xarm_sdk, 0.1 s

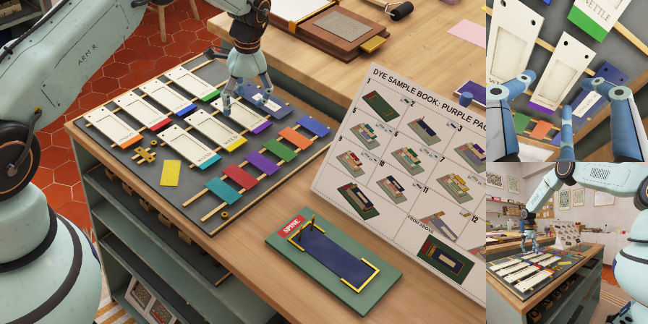R 619 90 49, 0 0 -100, 100 1 0, 70, tips 0 -62 147, 29 17 147, -30 17 146. Base. Camera -174 -639 880, 53 48 -70, 70 -72 3
arm.set_servo_cartesian([618.5, 90.0, 48.6, 179.8, 0.1, 90.5])
arm.set_gripper_position(422)
arm.move_thumb(0.0, -61.7, 146.6)
arm.move_index(29.5, 17.2, 146.6)
arm.move_middle(-29.6, 16.6, 146.2)
base.move(0.0, 0.0, 0.0)

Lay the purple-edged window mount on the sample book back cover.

arm.set_servo_cartesian([618.6, 90.1, 48.6, 179.5, 0.0, 90.5])
arm.set_gripper_position(424)
arm.move_thumb(0.0, -61.5, 146.6)
arm.move_index(30.1, 17.0, 146.5)
arm.move_middle(-29.7, 16.6, 146.2)
base.move(0.0, 0.2, 0.0)
